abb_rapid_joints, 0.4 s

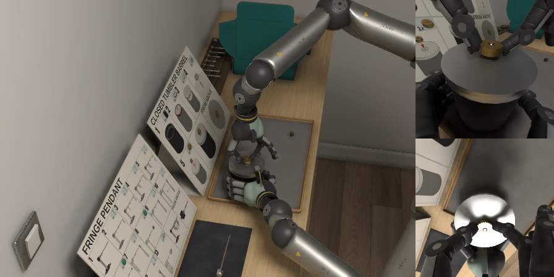R joints 113 1 -120 76 -67 30 -52, 582 -1 126, -1 0 -100, -80 -60 1, 18, tips 0 -19 144, 23 87 141, 0 17 146, -23 79 144. L joints 10 25 -21 108 -42 -15 124, 576 11 54, 55 -78 -30, -82 -58 0, 93, tips 0 57 146, 23 -53 147, 0 -53 147, -23 -52 147. Torso joints 690. Base. Camera 273 1233 1249, 25 -73 -64, -95 -30 -3
T_ROB_R: MoveAbsJ [113.4,1.4,-120.0,76.1,-67.2,29.8,-52.5], vmax, fine, tool0;
T_ROB_R: g_MoveTo 18.1;
T_ROB_R: Set_thumb [0.0,-18.6,144.0];
T_ROB_R: Set_index [23.0,86.9,141.4];
T_ROB_R: Set_middle [0.0,17.2,146.0];
T_ROB_R: Set_ring [-23.0,79.5,144.1];
T_ROB_L: MoveAbsJ [10.4,25.2,-20.8,107.8,-41.6,-15.0,123.8], vmax, fine, tool0;
T_ROB_L: g_MoveTo 92.8;
T_ROB_L: Set_thumb [0.0,57.4,145.6];
T_ROB_L: Set_index [23.0,-52.7,146.7];
T_ROB_L: Set_middle [0.0,-53.0,146.7];
T_ROB_L: Set_ring [-23.0,-52.3,146.7];
Set_torso [690.1];
Set_base [0.0,0.0,0.0];

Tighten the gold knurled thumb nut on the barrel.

T_ROB_R: MoveAbsJ [112.6,2.1,-118.6,76.2,-68.2,28.4,-46.4], vmax, fine, tool0;
T_ROB_R: g_MoveTo 3.5;
T_ROB_R: Set_thumb [0.0,5.1,133.1];
T_ROB_R: Set_index [23.0,88.8,140.5];
T_ROB_R: Set_middle [0.0,-19.9,125.9];
T_ROB_R: Set_ring [-23.0,77.9,144.6];
T_ROB_L: MoveAbsJ [10.4,25.0,-20.9,107.8,-41.3,-15.4,123.7], vmax, fine, tool0;
T_ROB_L: g_MoveTo 77.8;
T_ROB_L: Set_thumb [0.0,28.5,144.7];
T_ROB_L: Set_index [23.0,-34.3,146.8];
T_ROB_L: Set_middle [0.0,-34.6,146.7];
T_ROB_L: Set_ring [-23.0,-34.9,146.8];
Set_base [-0.1,0.0,0.0];
